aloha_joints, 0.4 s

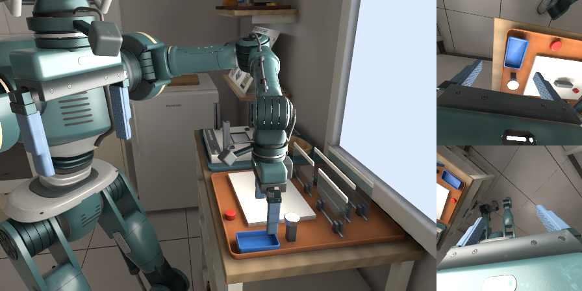R joints 139 52 -109 114 -55 97 -121, 356 -217 342, 0 0 -100, 0 -100 0, 110. L joints 98 21 -107 88 98 -77 98, 489 71 113, 0 1 -100, -55 83 1, 110. Torso joints 394. Base. Camera 683 -456 501, -46 79 -40, 87 49 -2
[1.715, 0.374, -1.859, 1.528, 1.718, -1.350, 1.705, 1.00, 2.431, 0.911, -1.910, 1.991, -0.964, 1.699, -2.113, 1.00, 0.394, 0.000, 0.000, 0.000]

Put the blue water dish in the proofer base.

[1.604, 0.351, -1.896, 1.474, 1.633, -1.266, 1.712, 1.00, 2.431, 0.911, -1.910, 1.991, -0.964, 1.698, -2.112, 1.00, 0.394, 0.000, 0.000, 0.000]
